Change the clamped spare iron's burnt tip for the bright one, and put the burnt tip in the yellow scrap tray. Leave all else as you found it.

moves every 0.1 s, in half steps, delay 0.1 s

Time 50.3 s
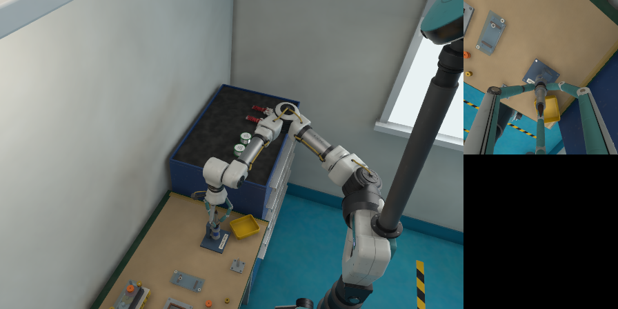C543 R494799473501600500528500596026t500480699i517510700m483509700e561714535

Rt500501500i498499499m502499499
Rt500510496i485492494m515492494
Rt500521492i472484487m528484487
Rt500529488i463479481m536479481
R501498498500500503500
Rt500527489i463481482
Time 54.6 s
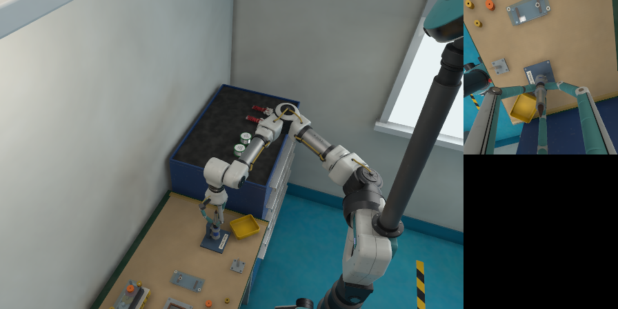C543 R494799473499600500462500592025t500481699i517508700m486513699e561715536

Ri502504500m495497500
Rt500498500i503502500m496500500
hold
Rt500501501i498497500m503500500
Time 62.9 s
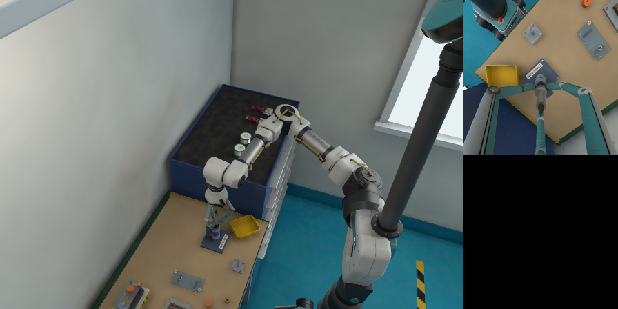C543 R494799473500600500403500525032t500478699i519511700m480511700e561717536

R503496497500628500500t500505500i495497500m505497500
R503498497500622500500
R501498498500586500500t500504500i495497500m504497500
Rt500501500i498500499m501499499
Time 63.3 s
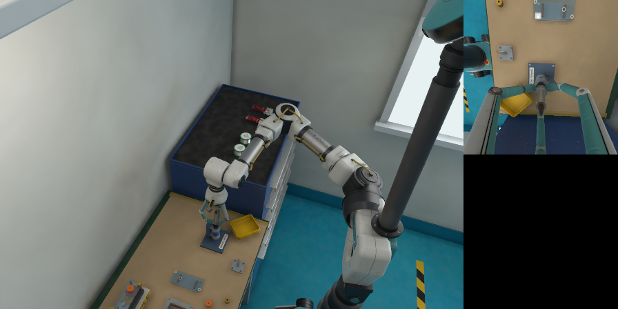C543 R494798473500600500446500584024t500482699i517509700m484510700e561716536

Rt500505498i492497497m507496497
R501498498500492500500t500510497i486494495m512492495
R501498498500454500500t500513496i482491494m516490494e502500501
R501496498502414501500t500512496i483492494
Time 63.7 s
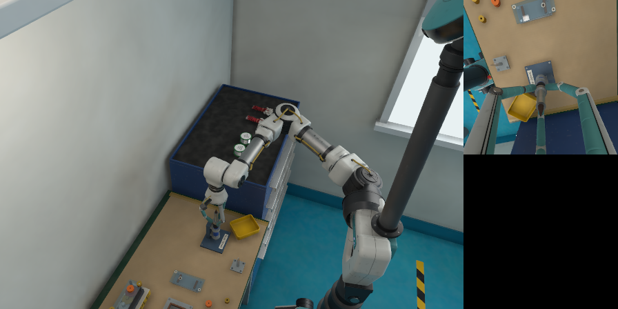C543 R494799473500600499452500588022t500483699i516508699m485509699e561716536

R503496497502384501500
R503496497500374500500i485491494e502510504
R501496498500372500500i485490494m516492494
R501496498500370500500t500507498i490492496m512495496e502502501
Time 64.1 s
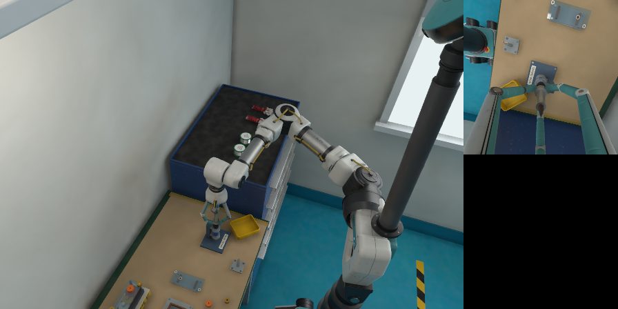C543 R494799473500600499408500540021t500483699i514509699m485508699e561717536

R501496498500370500500
R501496498500370500500i490492496
R501498498500370500500
R501496498500370500500e500510503
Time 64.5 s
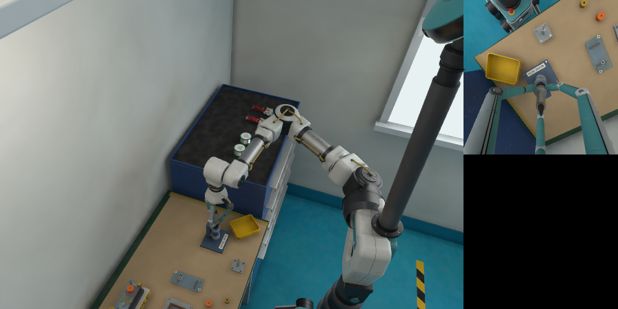C543 R494798473500600499407500464021t500483699i515509699m485508699e561718536

R501496498500372500500
R503496497500372500500e498502499
R503496497500372500500
R503496497500370500500
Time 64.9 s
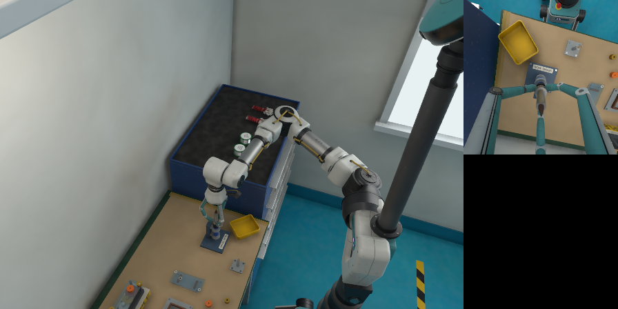C543 R494798473501600499458500409021t500483699i515509699m485508699e561719536

R503498497500370500500e500506500
R501498498500370500500
R503496497500370500500
R503496497499370502500
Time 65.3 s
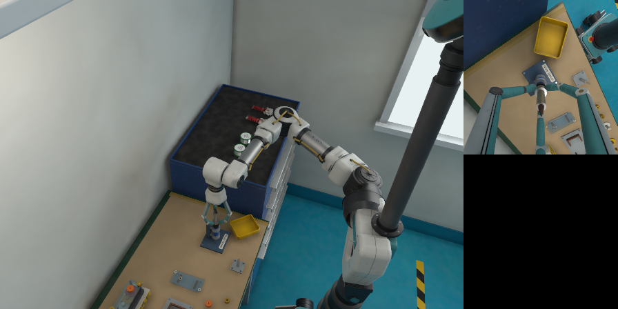C543 R494798473501600500534500406021t500483699i515509699m485508699e560720536

R501496498499370502500e503508505
R501496498499372502500i491492497m512496497
R503496497502372501500
R503496497502372501500e500504500
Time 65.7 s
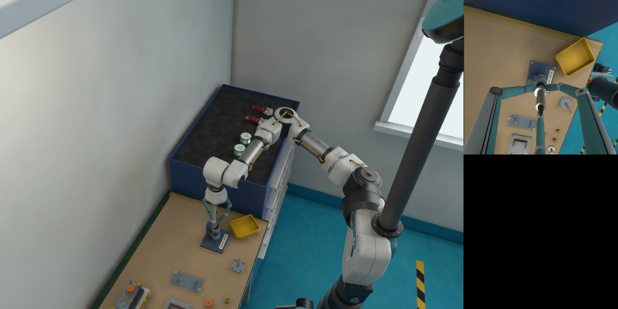C543 R494798473500600500590500457021t500483699i515508699m485509699e561722537

R503498497500370500500
R501498498500370500500
R501498498500370500500e502504501
R501496498500378500500
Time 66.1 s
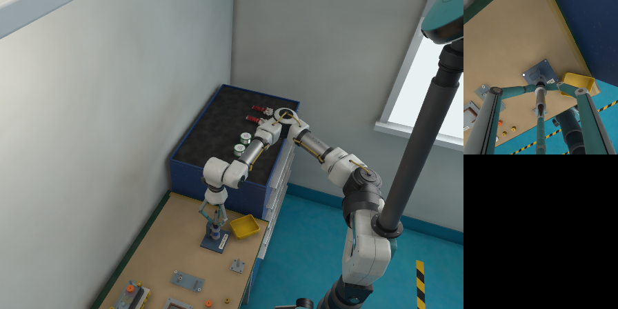C543 R494798473500600500595500532021t500483699i515508700m485509699e560722537

R501496498500414500500
R501498498500456500500
hold
Ri489493496m511495496
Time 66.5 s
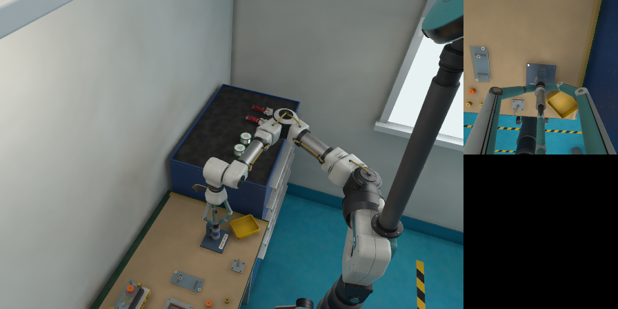C543 R494798473500600500569500572021t500483699i515508700m485509700e560722537

hold
Rt500506498i492495497m509496497
Rt500502499i497498499m503499499
Rt500499500i501500500m499500500
R503496497500502500500t500499500i501501500m499501500
R503496497500510500500t500498500i502501500m499501500
R503498497500546500500t500498500i502501500m498502500
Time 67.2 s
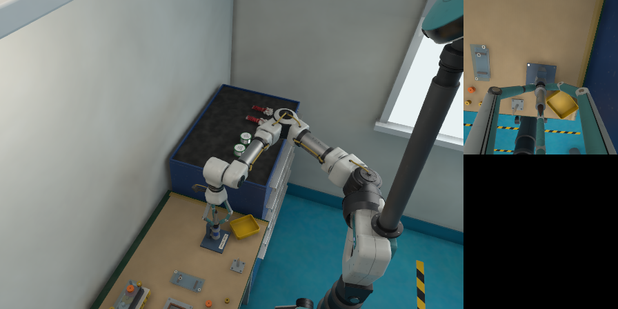C543 R494798473500600500571500571025t500480699i517509700m484509700e560722537

R501498498502586501500t500497500i503501500m497502500e503498503
R501498498502616501500t500498500i503502500
R500496497502626501500
R501498496500628500500e503496503
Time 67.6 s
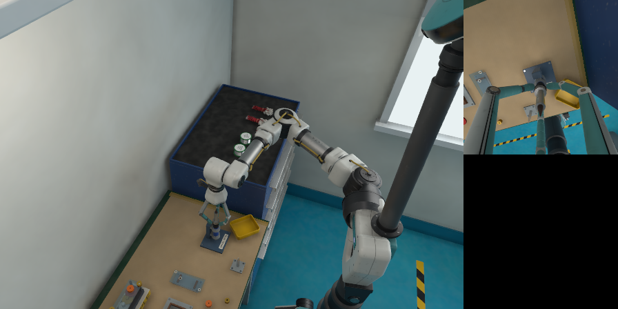C543 R494798473500600500598500520032t500478699i520511700m481511700e561722537

R503498497500628500500i500501500
R503498497500628500500
R501498498500630500500e503496503
R501498498500630500500
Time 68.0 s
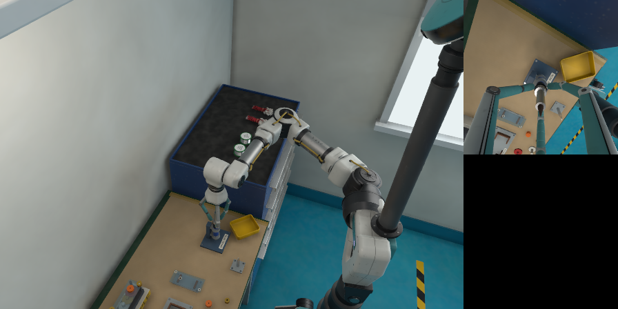C543 R494798473500600500584500446032t500478699i520512700m481511700e561721537

R501498498501630498500e500488497
R503496497501628498500t500499501
R501496496500628500500
R503500497500630500500
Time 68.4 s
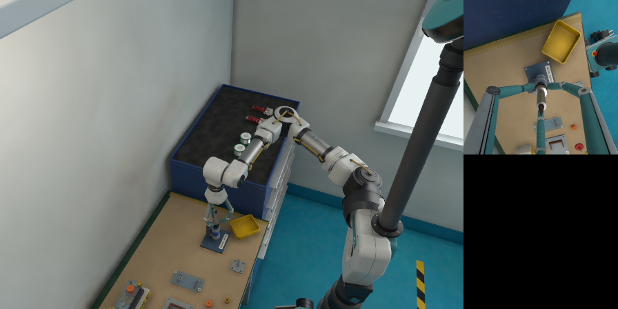C543 R495798473500600500522500402033t500477700i520512700m481511700e561719536

R501500498500630500500e503496503
R501498498500630500500
R503496497500628500500
R503496497500628500500e503496503
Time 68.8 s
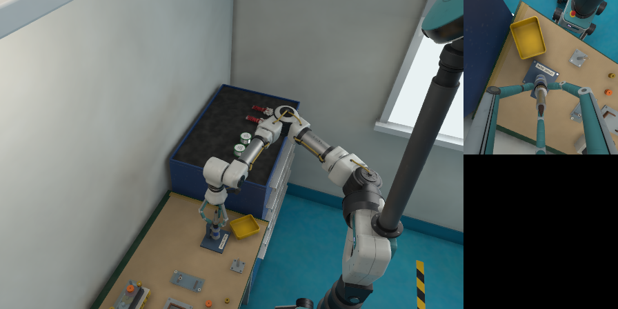C543 R494798473500600499447500415033t500477700i520512700m481511700e561719537

R501496498500628500500
R501498498501630498500
R500496497501630498500e500490497
R503496497500630500500
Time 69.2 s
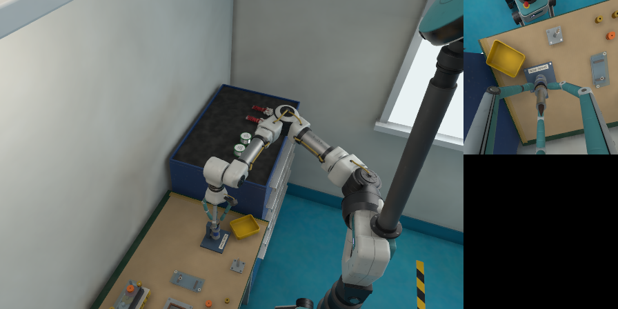C543 R494798473501600500403500477033t500477700i520512700m481511700e561718536

R503496497502628501500
R503500497502628501500e503498503
R501500498500630500500t500504500i497498500m503498500
R500498497500630500500t500506500i495497500m505497500e501488498
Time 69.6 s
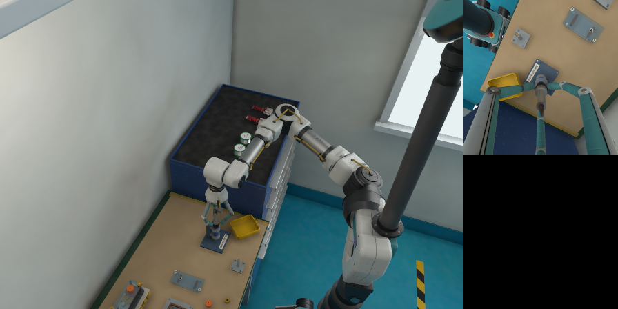C543 R494798473500600500414500551032t500478700i520511700m481511700e561716536

R501496498500622500500t500506500i495497500
R501496498500584500500t500506500i495497500m505497500
Rt500503499i496498499m503498499
Rt500507497i490495496m509494496
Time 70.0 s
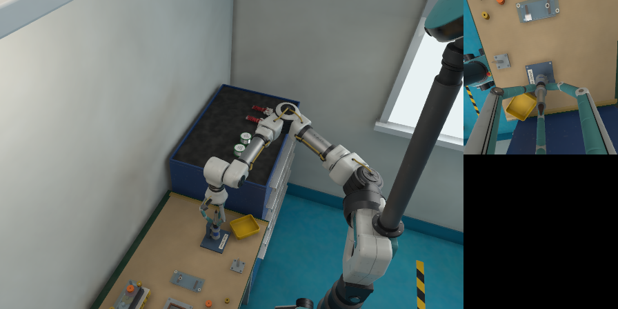C543 R494798473500600500454500589023t500482700i517509700m485510700e561715536

R501498498500494500500t500512496i484493494m514490494
R503498497502456501500t500514495i483492493m516489493
R503496497502414501500m515490494
R501496498500384500500m516491494e502510504
